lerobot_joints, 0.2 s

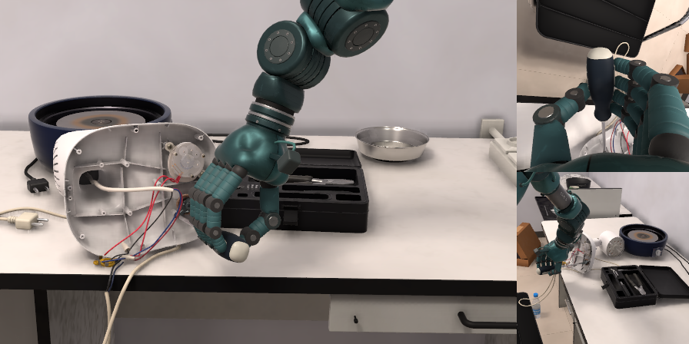R joints -35 41 105 -32 33 -59, 381 435 91, -29 34 -90, -30 86 42, 24, tips 0 -23 145, 35 19 146, 12 20 146, -12 18 146, -35 16 146. Camera -571 403 510, 94 -1 -33, 0 -100 2
{"j1.pos": -34.5, "j2.pos": 40.9, "j3.pos": 104.6, "j4.pos": -31.9, "j5.pos": 33.3, "j6.pos": -58.9, "grip.pos": 19, "thumb_x.pos": 0.0, "thumb_y.pos": -23.4, "thumb_z.pos": 144.6, "index_x.pos": 34.5, "index_y.pos": 18.5, "index_z.pos": 146.2, "middle_x.pos": 11.5, "middle_y.pos": 19.6, "middle_z.pos": 145.6, "ring_x.pos": -11.5, "ring_y.pos": 17.9, "ring_z.pos": 146.4, "little_x.pos": -34.5, "little_y.pos": 15.7, "little_z.pos": 146.4}

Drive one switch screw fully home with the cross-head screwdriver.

{"j1.pos": -31.0, "j2.pos": 42.2, "j3.pos": 106.1, "j4.pos": -38.1, "j5.pos": 29.3, "j6.pos": -60.1, "grip.pos": 7, "thumb_x.pos": 0.0, "thumb_y.pos": 4.0, "thumb_z.pos": 133.3, "index_x.pos": 34.5, "index_y.pos": 6.3, "index_z.pos": 142.4, "middle_x.pos": 11.5, "middle_y.pos": 6.1, "middle_z.pos": 140.7, "ring_x.pos": -11.5, "ring_y.pos": 7.8, "ring_z.pos": 143.1, "little_x.pos": -34.5, "little_y.pos": 6.5, "little_z.pos": 143.3}
